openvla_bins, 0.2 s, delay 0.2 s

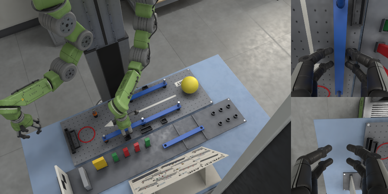R -569 172 1316, 5 52 85, 90 -39 18, 32, tips 18 -24 146, 18 24 147, -18 24 146, -18 -25 147. L -110 171 1404, 5 52 85, 42 76 -49, 28, tips 18 22 146, 18 -22 146, -18 -22 146, -18 22 146. Base. Camera 1325, -5 -52 -85

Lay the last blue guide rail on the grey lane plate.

128 128 128 128 128 128 65 128 128 128 128 128 128 128 128 128 128 128 128 128 126 124 128 128 128 65 128 128 128 128 128 128 128 128 128 128 128 128 128 128 128
